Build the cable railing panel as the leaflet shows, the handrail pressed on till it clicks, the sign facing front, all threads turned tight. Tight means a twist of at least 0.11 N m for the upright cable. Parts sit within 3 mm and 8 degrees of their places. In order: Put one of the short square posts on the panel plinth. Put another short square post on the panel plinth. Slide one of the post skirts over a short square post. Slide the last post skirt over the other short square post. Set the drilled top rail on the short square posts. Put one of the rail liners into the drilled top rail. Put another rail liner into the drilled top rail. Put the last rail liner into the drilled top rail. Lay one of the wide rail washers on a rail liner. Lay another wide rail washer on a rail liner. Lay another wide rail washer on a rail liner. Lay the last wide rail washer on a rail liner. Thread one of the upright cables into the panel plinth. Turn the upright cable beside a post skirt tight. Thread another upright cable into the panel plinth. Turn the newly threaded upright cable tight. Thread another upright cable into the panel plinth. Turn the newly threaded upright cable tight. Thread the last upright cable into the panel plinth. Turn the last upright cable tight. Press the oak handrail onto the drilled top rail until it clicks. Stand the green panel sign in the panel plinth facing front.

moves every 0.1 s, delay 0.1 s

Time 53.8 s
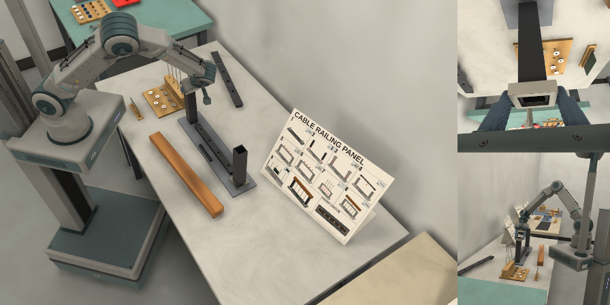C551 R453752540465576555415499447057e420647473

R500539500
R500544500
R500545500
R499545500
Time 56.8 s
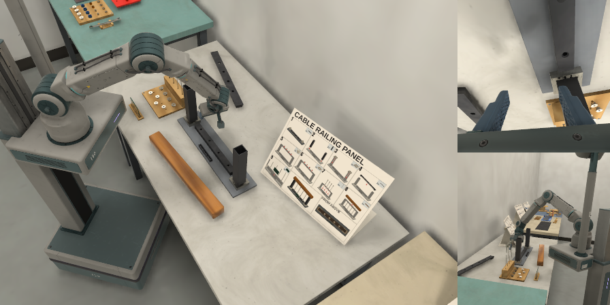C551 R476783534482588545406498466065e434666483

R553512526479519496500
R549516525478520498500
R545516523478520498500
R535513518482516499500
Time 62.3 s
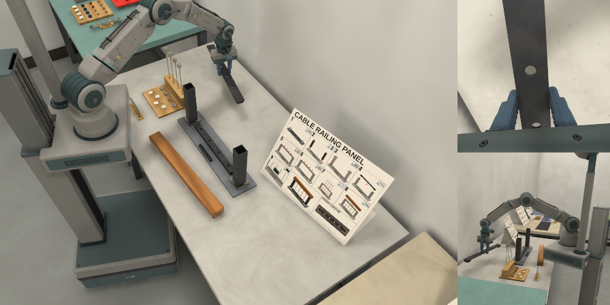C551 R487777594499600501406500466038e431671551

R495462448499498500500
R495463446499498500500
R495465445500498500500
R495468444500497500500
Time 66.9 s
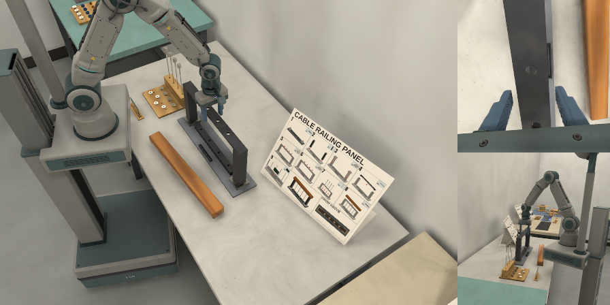C551 R478752499500600500414500448056e420629498

hold
hold
hold
R500500499
R500501499
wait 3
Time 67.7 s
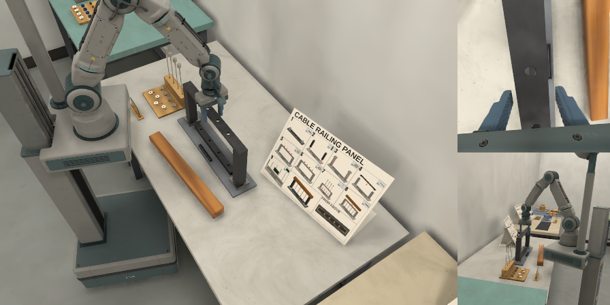C551 R478753499500600500414500448056e420629498

R500486500
R500473500
R500467500
R499471500
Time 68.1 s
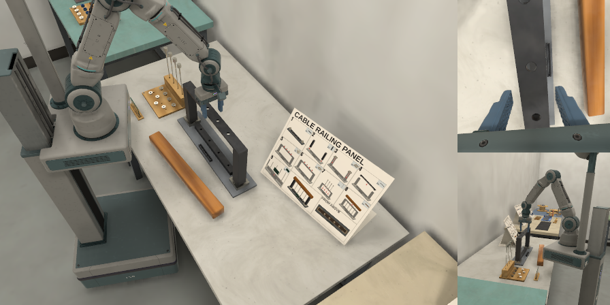C551 R478746499500600500414500448056e416627498

R500482500
R500493500
hold
hold
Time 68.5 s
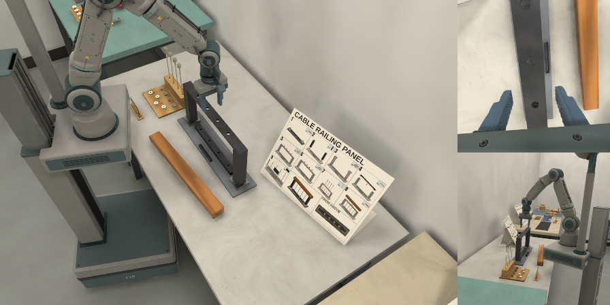C551 R478739499500600500415500448056e411624496

B499500501
B491500506
B476500515
B460499526
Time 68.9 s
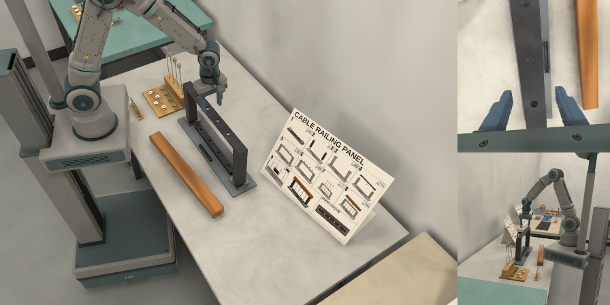C551 R476740500499600500415500447056e410624496

B450498533
B447498535
B451499530
B463499522
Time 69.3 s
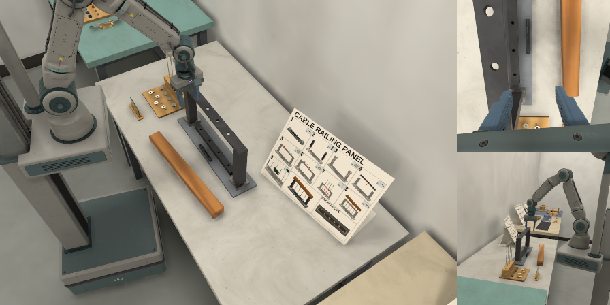C551 R453739506500600500420500440056e391624497

B480500512
hold
hold
hold
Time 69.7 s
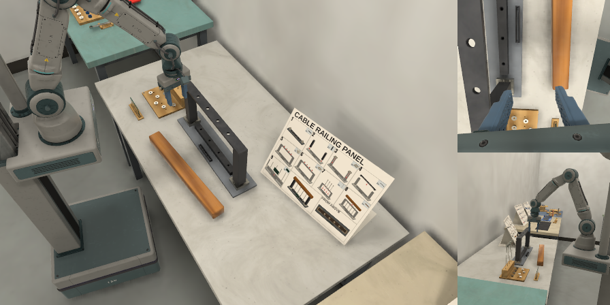C551 R445740508500600500422500437056e380624496

hold
hold
hold
R495507508500506500500
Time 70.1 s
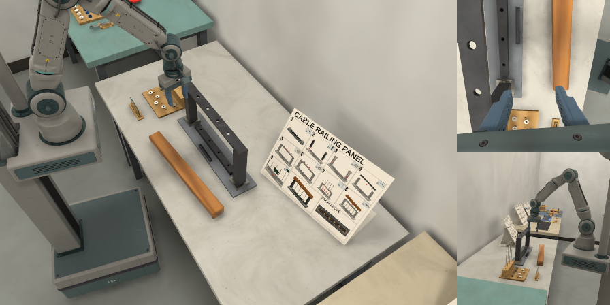C551 R446740508500600500422500437056e380624496

R488515517500513500495
R481525529500522500500
R477532536500528500495
R474536541500532500500
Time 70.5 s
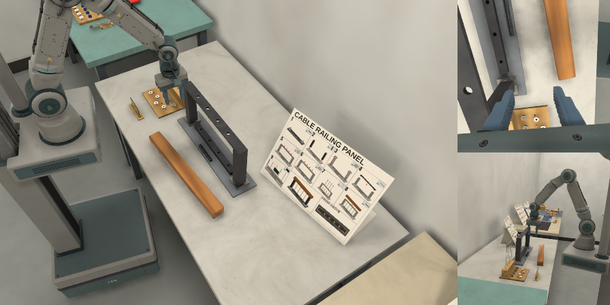C551 R440747516500600500410500457046e381625500

R473536542500534500497
R473536542500534500500
R474537543500534500496
R474537543501535500500
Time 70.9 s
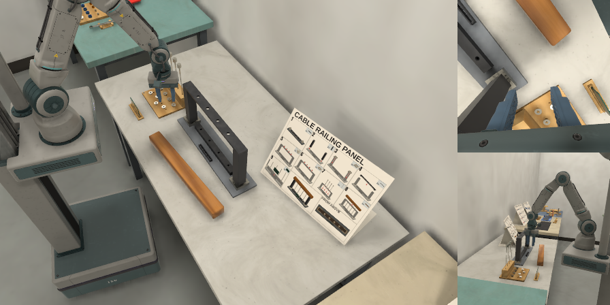C551 R429762533500600500400500504039e383630514

R475537543501535500496e496524546
R475537543500535500500
R476538543500535500496
R477537542501534500500
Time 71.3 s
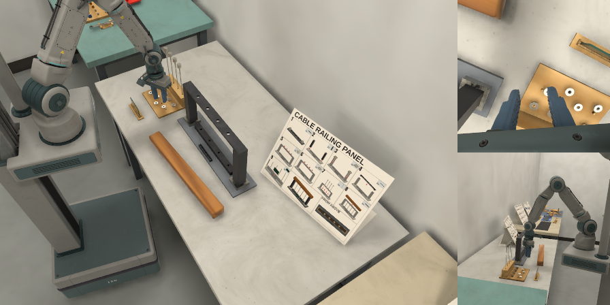C551 R418778551499600500415500552031e381641534

R479535539501532500500
R483528531500526500500
R488520522500519500500
R494509511501510499500
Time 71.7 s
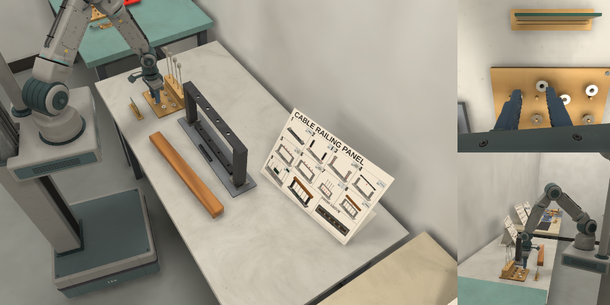C551 R410791566499600499444500583031e376653550

hold
R500500500
hold
hold
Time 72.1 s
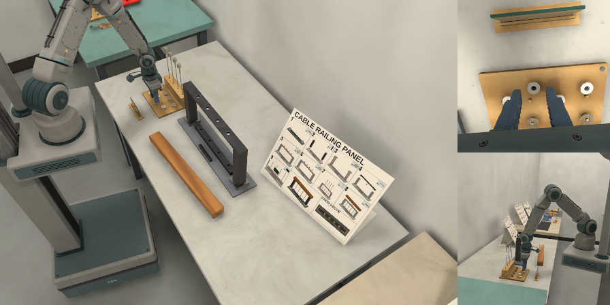C551 R409793568500600500448500586031e375655553

hold
hold
R501499500
hold
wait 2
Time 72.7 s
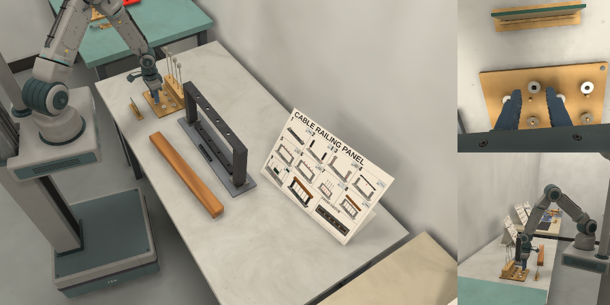C551 R409793568500600500448500586031e375655553

R500506499
R499512499
R499514499
R500512501500500501500
R500507500
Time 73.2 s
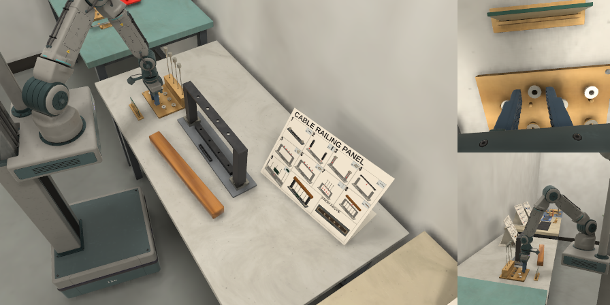C551 R409797567500600500448500586031e377658553

hold
hold
R500499500500500500480
R500500500
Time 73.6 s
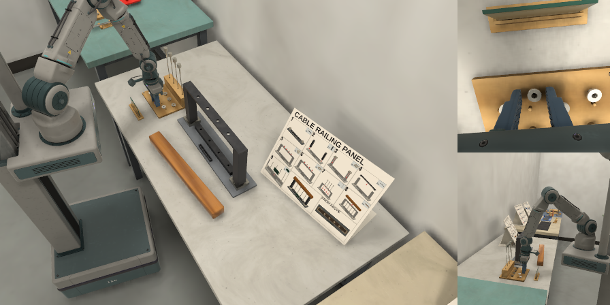C551 R409798567499600500448499586031e378659554

hold
hold
hold
hold
R500490500
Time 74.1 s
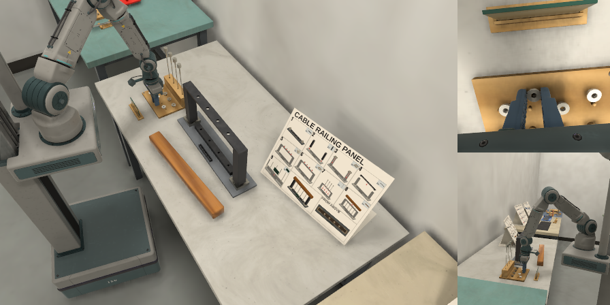C551 R409798567499600500448500586018e378659554

R502478498
R509467488
R516463477
R524460467e498471475
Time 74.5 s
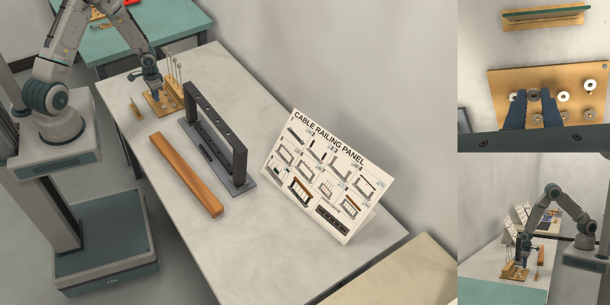C551 R411789564499600500448499586018e376653551

R529459460
R531459457
R532460456499500500500
R533462456
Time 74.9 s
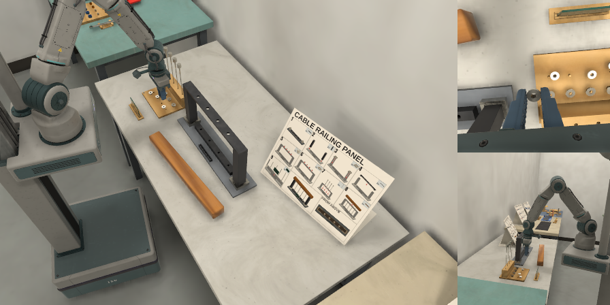C551 R423772548499600501448499586018e377641538

R534464456
R536466455
R537467455
R538469455e510495480
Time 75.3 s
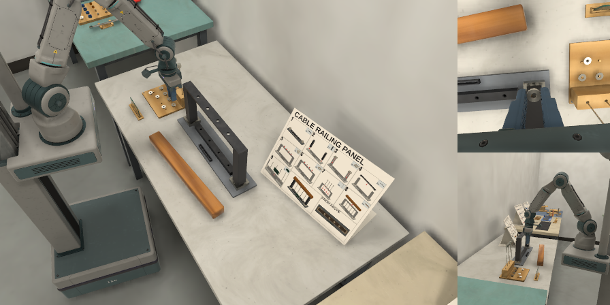C551 R438757530499600501448499585018e379634525

R540471455
R541474455
R542476454
R544480454
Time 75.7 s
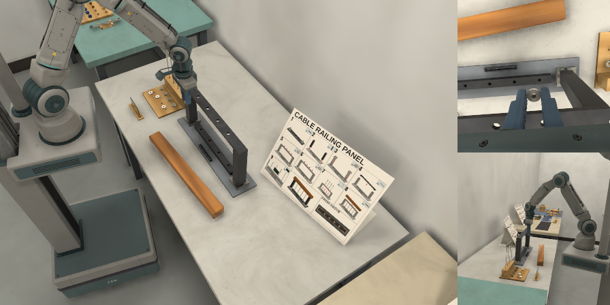C551 R455745512499600501448499585018e385633517

R546484455
R547491455e534519486
R547498454e537524485
R546505455e539528481
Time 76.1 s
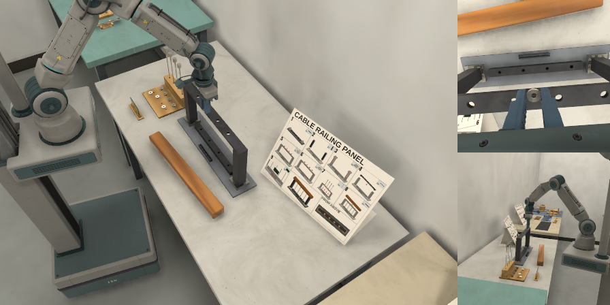C551 R474739493499600500448499585018e397638510

R543509458e538530478
R535510466e531526481
R524509476e522520486
R512505488
